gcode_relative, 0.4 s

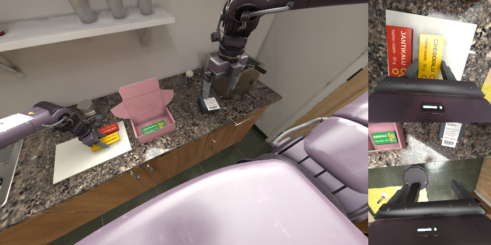R 385 -313 334, 0 0 -100, 0 -100 0, 110. L 588 209 32, 1 -21 -98, -100 -7 0, 55. Base. Camera 122 -34 631, 52 -27 -81, -45 -89 0

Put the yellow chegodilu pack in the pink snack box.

T2 G91 G1 X-19.5 Y-11.1 Z49.0 A0.0 B0.0 C0.0 S51.0
